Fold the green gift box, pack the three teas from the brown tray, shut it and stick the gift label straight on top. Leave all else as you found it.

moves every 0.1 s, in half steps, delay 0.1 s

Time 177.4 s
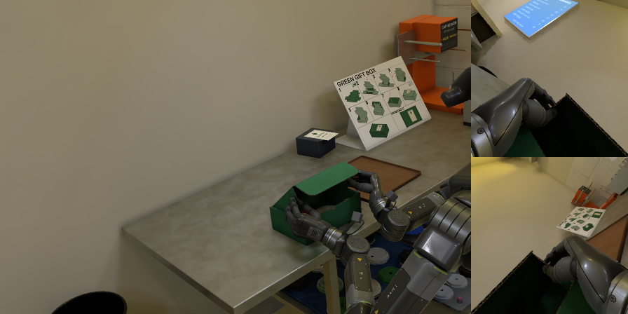C523 R561697652418475552558469576000t515539624i520554626m504552625r487548620l473548609e648723652 L518697619475475594589532532003t516463624i521443627m503446625r488450621l473450609e546733507

L507486481t500505500i500495498m501493500r500493501l499490500
L496486471t499506500i501495498m501492500r500491501l501492500e506498472
L485488464498500502500i501500499m500497500r500494501l501494499e511498461
L477488459494502503500t499509500i500494500m500492500r500489500l500491500e510492451
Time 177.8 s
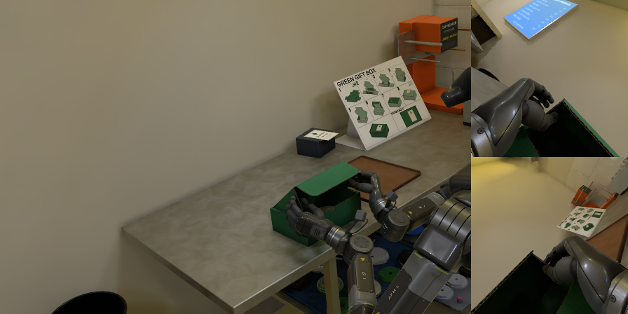C523 R561697652418475552557469576000t515539624i520554626m504551625r488548620l473548609e648723652 L519694615475476594589532532019t516470624i520435625m504438625r488440621l472438610e546733504

L477488459487502504500t500513500i500489500m500488500r500488500l500488500e505484448
Rt496517492 L486486470479502509500t500516500i500485500m500485500r500487500l500484500e498478453
L494486481468504514500t500510500r500488500l501489500e490470454
L498484486455506520500l500492499e472446448
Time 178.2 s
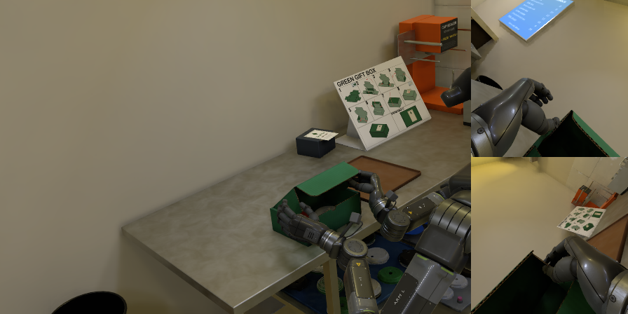C523 R561697652418475552557469576000t515539624i520554626m504551625r488548620l473548609e648723652 L515692607478483596588538527044t515484624i521424625m504424625r488425622l472424610e547730493

L500482484444508525500
L502480484438508526500
L502478486436508528500l500499500
L504480488436508528500
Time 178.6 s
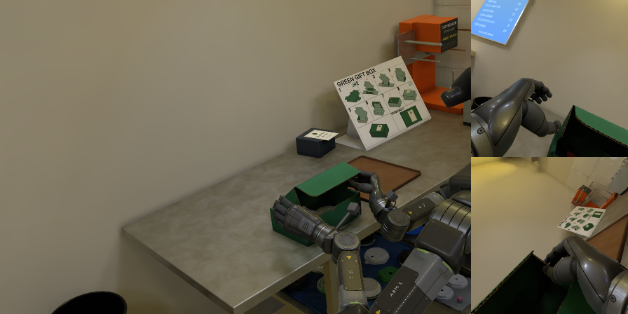C523 R561697652418475552557469576000t515539624i520554626m504551625r488548620l473548609e648723652 L514690604483517597581558504055t515488624i521418625m504419625r488418621l472416609e538711482

L504480488440508527500
L508480497449508522500
L517474510455508520500
L529466528459510519500
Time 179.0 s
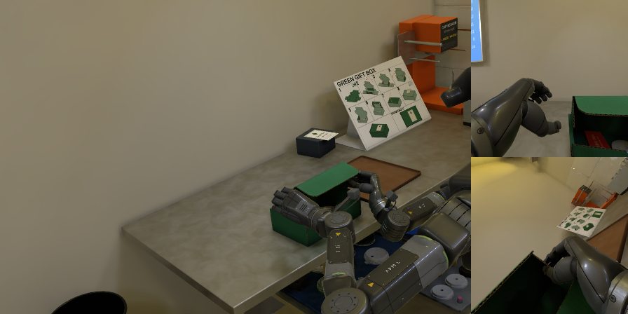C523 R561697652418475552557469576000t515538624i520553626m504551625r488548620l473548609e648723652 L514688601481549585570567476055t515488624i521418625m504419625r488418621l472416609e531688477

L541458544461514519500
L553448559461518521500
L559442570461520521500e450488635
L563442573463520521500
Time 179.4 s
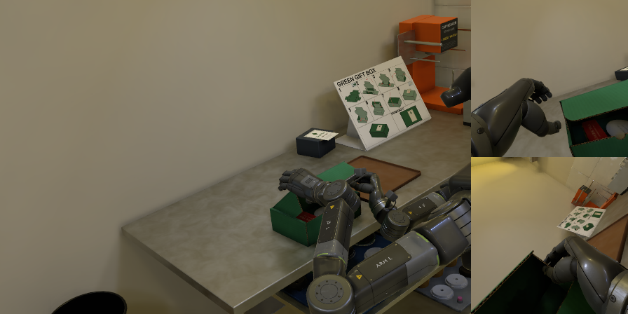C523 R560697652418475552557469576000t515538624i520553626m504551625r488548620l473548609e648723652 L522680609479572567555565448055t515488624i521418625m504419625r488418621l472416609e523689493

L565448571467518520500
L566466567476512515500
L562486563487508508500
L559502558
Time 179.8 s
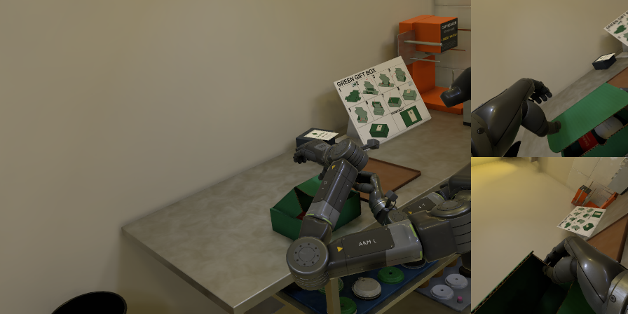C523 R561697652418475552557469576000t515538624i520553626m504551625r488548620l473548609e648723652 L535671623476583551539556427055t515488624i521418625m504419625r488418621l472416609e517683523

L552510551e511498572
Rt495517493m500496498 L538514537500500500500
L521518523
L508526513
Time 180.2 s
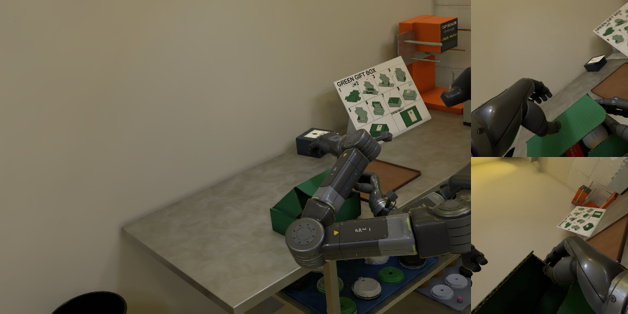C523 R561697652418475552557469576000t515538624i520553626m504550625r488548620l473548609e648723652 L545673634476584549537555425055t515488624i521418625m504419625r488418621l472416609e519682538

Rt497512496i500492497m501497499 L501528508498500500500
R500504500t499503499i500498499m500499499e505508495 L497524506496500498500
R502504500500500498500t500499500i500501500m500501500r500501500l500501500e507514491 L498518504494500497500
R502504498t500499500i500501500m500502500r500502500l500502500e507516489
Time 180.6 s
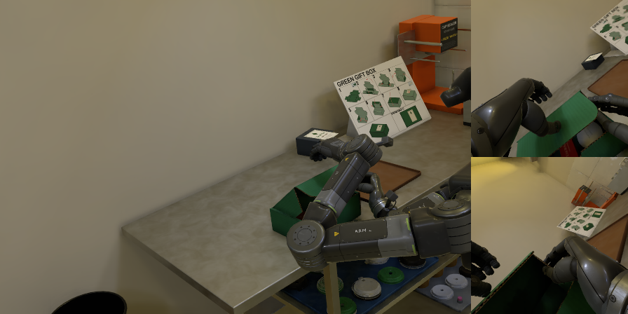C523 R561697652418476552557469576000t515538624i520554626m504551625r488548620l473548609e648723651 L546679636476585548538553424055t515488624i521418625m504419625r488418621l472416609e520685540

R502502498t500498500i500502500m500502500r500503500l500503500e507512491 L502502500
Ri500502500m500503500r500503500l500503500e505508495
R502498500t500494499i500509499m500509500r500509501l499508500
Rt500491500i500510499m500512500r500511501l498515501
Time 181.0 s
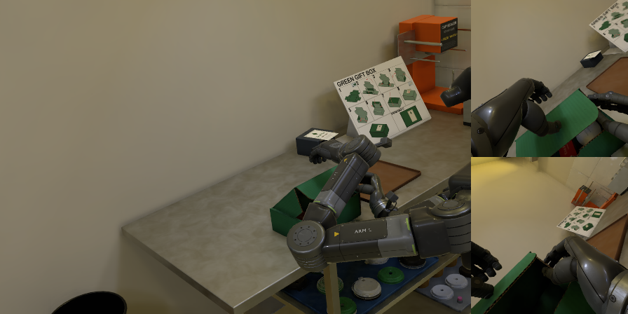C523 R561698652418476552557469576004t515535624i520556626m504553625r488550620l473551609e649726650 L546680636477586546538552423054t515488624i521418625m504419625r488418621l472416609e520685540

Rt500494500r500510501l499513500
Ri501503500r500509501l499509500 Li500500501
Rl501504500
R504498499e503506494
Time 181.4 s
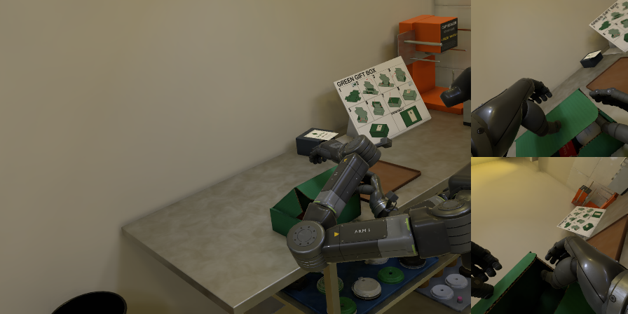C523 R561698652418476552557469576022t515528624i520566625m504565625r488563621l472566609e649726650 L546680636477586546538552423055t515488624i521418625m504419625r488418621l472416609e520685540

R506496497t500497500i500503500m500504500r500504500l500504500e507512491 Lt500501501
R511492489t500491500i500509500m500509500r500509500l500509500e507514489
R514486484t500486500i500514500m500514500r500512500l500513500e506514489
R516482484t500483500i500517500m500517500r500517500l500517500e506514489
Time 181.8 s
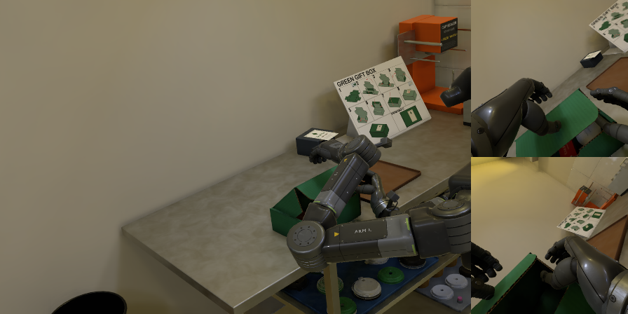C523 R562697651418476552557469576029t515525624i521569625m504569625r487569622l472571610e651728648 L546680636477586546538552423054t515488625i521418626m504419625r488418621l472416609e520685540

R520484486t500482500i500517500m500517500r500518500l500516498e511516489
R533484494502500500500t500482500i500517500m500517500r500519500l500514496e527520491
R544486506502498498500t500482500i500517500m500517500r500515499l500510496e545522496 L502498500t500502499
R547488514501496494500t500484499i500512500m500516500r500513500l499513494e558520501
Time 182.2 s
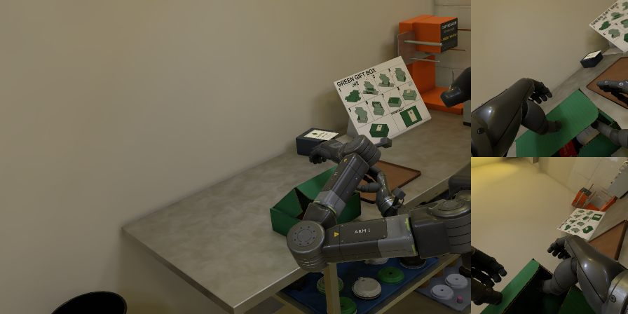C523 R565694649418476552557469576066t515506624i521588625m504588625r487588622l473590609e654731646 L545680636477586546538552423054t515488625i521418626m504419625r488418621l472416609e520685540

R542488520502492486500i500509498r500508500e563512510
R525490521501484478500t500496499r500506500l499507496 Lt499501500
R511492526498478467500i500503499
R504490533498470453500
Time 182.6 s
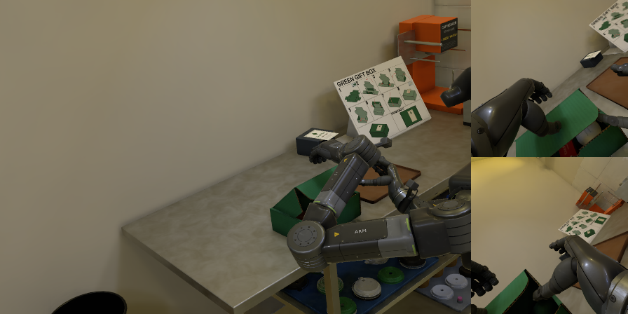C523 R574693652412485546548463579096t515488623i521603625m504606625r487605622l472601604e666734648 L546680637477586546538552423055t515489624i521418626m504419625r488418621l472416609e520685540

R504488535497464443500e573426576
R503488539498460437500e576402582
R501488536498460437500e569386575
R499488536496460437500e560380566
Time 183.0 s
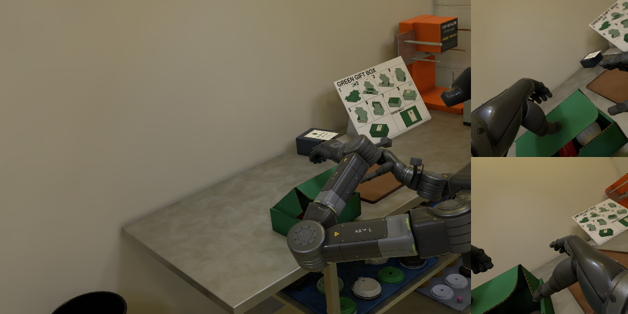C523 R573692659405521523511453588096t515488623i521605624m504606625r487606622l472602604e680720663 L546680637477586546538552423056t514489624i521418626m504419625r488418621l472416609e520685540

R498488534496462441500e548382551 Lt501499500
R495490536498460439500
R493490539500458439500
R481494538507454446500
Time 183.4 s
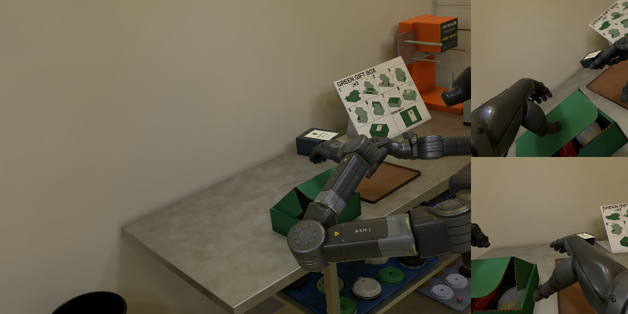C523 R573692664417556500471458586096t515488623i521605624m504606625r487606622l472602604e691695674 L546680637477586546538552423055t514489624i521418626m504419625r488418621l472416609e520685540

R465500534516446456500
R452506528522440467500
R443510523529438476500
R441512521531438482500
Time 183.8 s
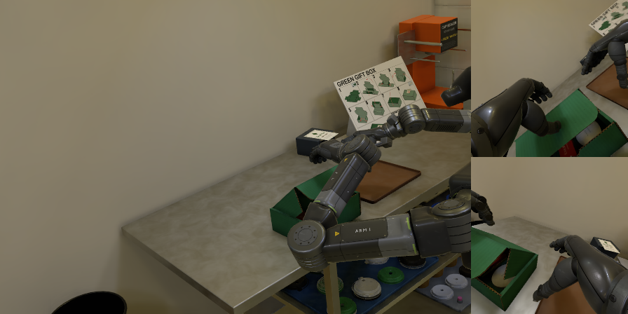C523 R568694672450584479426471561096t515488623i521605624m504606625r487606622l472602604e687681677 L546680637477586546538552423055t515488624i521418626m504419625r488418621l472416609e520685540

R441514519530438484500
R441514517530438486500 L500498498
R446512513528444487500
R451516506524454489500 Lt501499500
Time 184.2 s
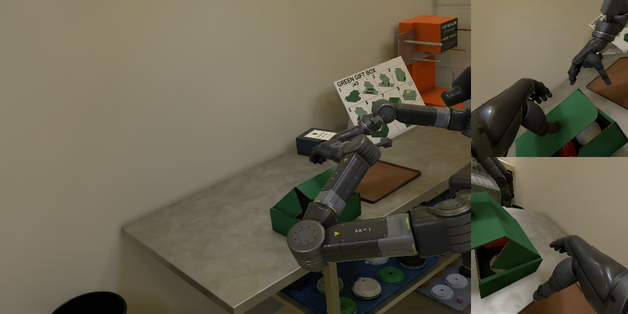C523 R557697676471594480405474515096t515488623i521605624m504606625r487606622l472602604e669678677 L546680637477586546538552423055t515488624i521418626m504419625r488418621l472416609e520685540

R454522496517464490500
R456532484511476493500
R457538474506488497500
R465542471
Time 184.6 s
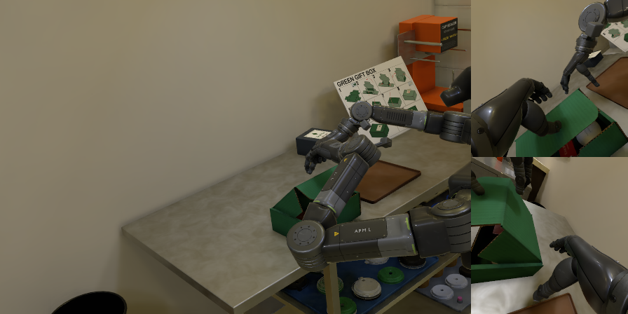C523 R547702676483597485403481486096t515488623i521605624m504606625r487606622l472602604e652677673 L545680637477586546538552423055t516488624i521418626m504419625r488418621l472416609e520685540

R475536475
R486532482
R496530487
R502522488 Lt499500500
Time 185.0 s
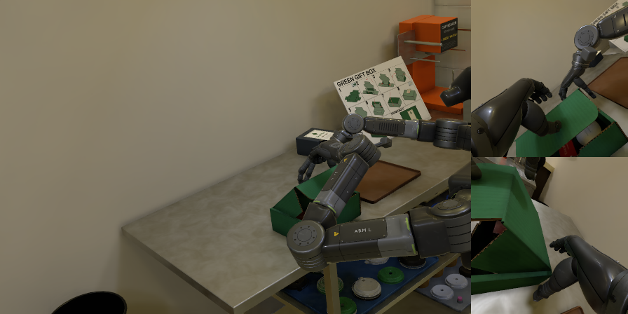C523 R541711671484598486403481484096t515488623i521605624m504606625r487606622l472602604e647681671 L545680637477586546538552423055t516488624i521418626m504419625r488418621l472416609e520685540

R506514485
R506504487e505498505
R503500494
hold
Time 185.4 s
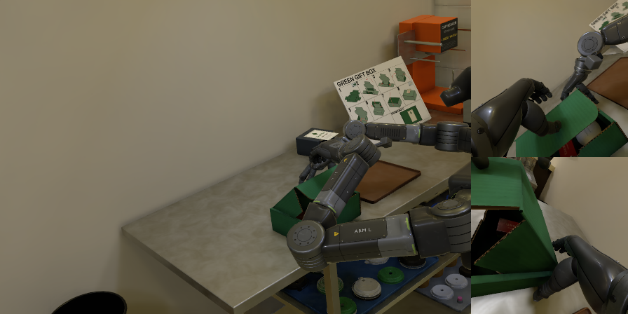C523 R541714669483598486403481484096t515488623i520606624m504606625r487606622l472602604e648683671 L545680637477586546538552423055t515488624i521418626m504419625r488418621l472416609e520685540

hold
Lt499500501
hold
hold
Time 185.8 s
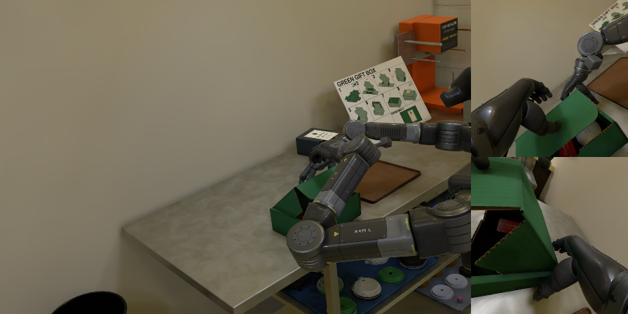C523 R541714669483598486403481484096t515488623i520606624m504606625r487606622l472602604e648683671 L546680637477586546538552423054t515488625i521418626m504419625r488418621l472416609e520685540

Ri502499500 L500500498
hold
Lt499501499
hold
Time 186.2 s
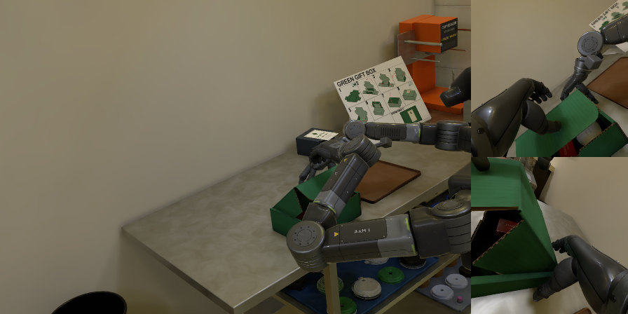C523 R541714669483598486403481484096t515488623i521605624m504606625r487606622l472602604e648683671 L545680637477586546538552423054t515488625i521418626m504419625r488418621l472416609e520685540

Lt500500499
Ri501503499 L500502498498498500500
L498512500494496497500
L496522503493494495500
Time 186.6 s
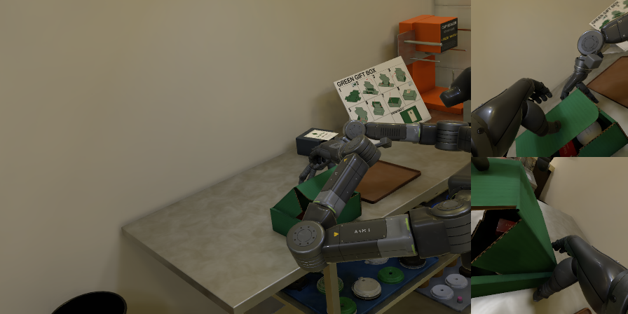C523 R541714669483598486403481484096t515488623i521604625m504606625r487606622l472602604e648683671 L545681636477586545539551423054t515487624i521418626m504419625r488418621l472416609e520685540

Ri501503499 L493528505491496495500
L493530507489498494500t500502500
L493530509489500494500
L493528511489500494500
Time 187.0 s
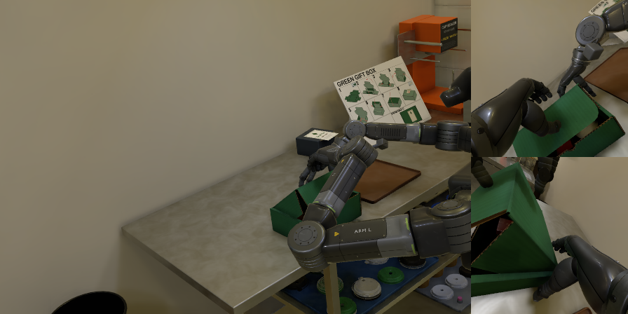C523 R541714669483598486403481484096t515488623i521607624m504606625r487606622l472602604e648683671 L544686637479590539543544421054t515487624i521418626m504419625r488418621l472416609e520686542

L490528515491500495500
L488528513491500495500
L493530507494500497500t500498501
Ri501499500 L500530502496500499500
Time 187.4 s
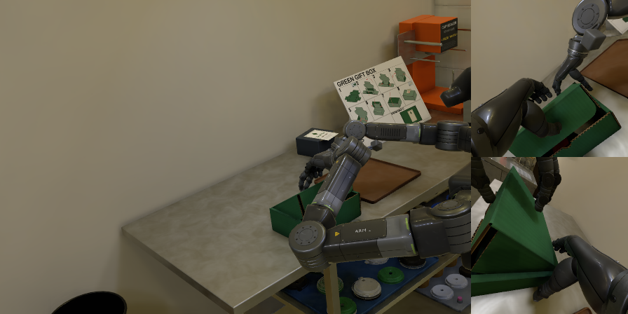C523 R541714669483598486403481484096t515488623i521608623m504606625r487606622l472602604e648683671 L542693640484594531545535418058t515492624i521418626m504419625r488418621l472416609e521687543

Ri501498501 L504530497498500498500t499495501e501510492
L505528495496500498500
L505528493492500497500t500492500
L507524493492500497500t500492500
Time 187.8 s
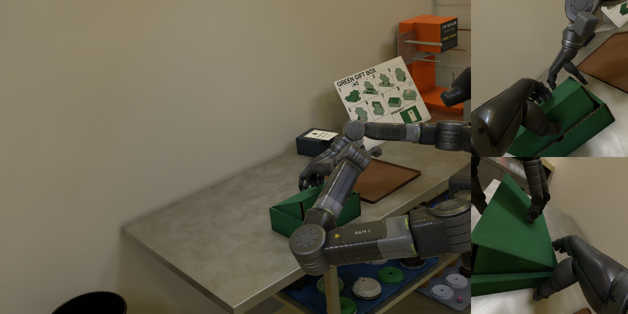C523 R541714669483598486403481485096t515488623i521606624m504606625r487606622l472602604e648682671 L543698639485595528545532417059t515492625i521418626m504419625r488418621l472416609e521689542

Ri502498501 L510516487t500496500i500502500r500503500l500503500
L514514482t500493499i500505499m500503500r500506500l500506500
L517510480502500500500t500495500m500505500r500505500l500505500
Ri500499500 L517510478504500502500m500506500
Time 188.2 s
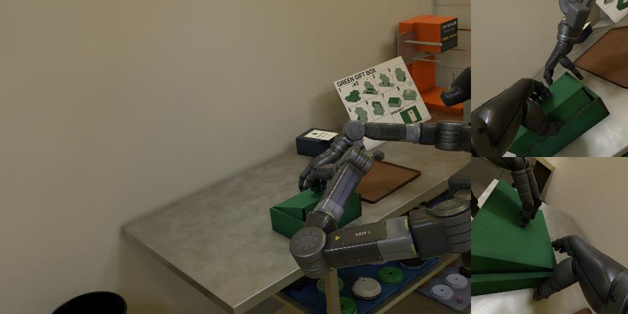C523 R541714669483598486403481484096t515488623i522605624m504606625r487606622l472602604e648682671 L545702636486596525546529416057t515489624i521417625m504416625r488422621l472420609e521691541

Ri499500500 L511514477507500505500t500497500i500503500m500504500
Ri499501499 L507520477513500508500t500502500i500498501m500501500r500496500l500497500
Ri499503499 L503524476517500508500r500495500l500496500
R500492500t500503501i499497500m500496500r500496500l500496502 L503526478515502508500m500501500
